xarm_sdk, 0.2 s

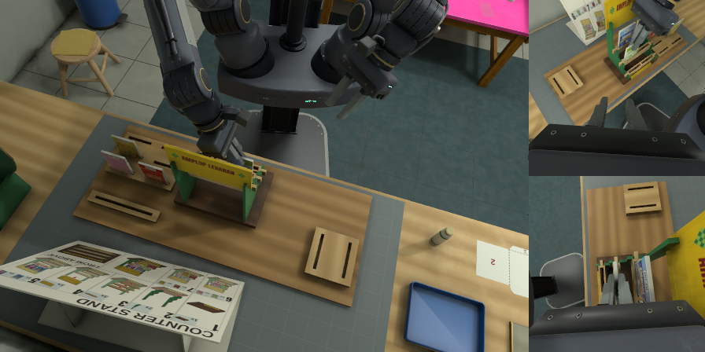R 486 -135 166, 12 42 -90, 96 -27 0, 5. L 410 71 274, 30 -47 -83, -84 -54 0, 31. Base. Camera 914 -93 874, -48 2 -88, -4 100 5
right.set_servo_cartesian([486.1, -134.9, 165.8, 179.8, -25.8, 74.6])
right.set_gripper_position(37)
left.set_servo_cartesian([410.3, 71.4, 274.0, -179.9, -34.0, -57.5])
left.set_gripper_position(241)
base.move(0.0, 0.0, 0.0)

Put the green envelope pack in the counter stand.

right.set_servo_cartesian([485.9, -134.8, 162.2, 179.9, -26.3, 74.6])
right.set_gripper_position(0)
left.set_servo_cartesian([410.4, 71.2, 274.0, -179.9, -34.0, -57.5])
base.move(-0.1, -0.1, 0.0)
